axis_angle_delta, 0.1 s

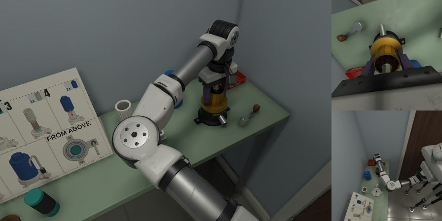R 693 -259 100, 0 0 -100, 16 99 0, 58. Camera 349 152 601, 58 -35 -73, -58 -81 -7

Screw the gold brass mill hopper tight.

position: -0.1 -0.1 0.0; rotation: -0.04 -0.03 -1.00 14.5; gripper: 4.8
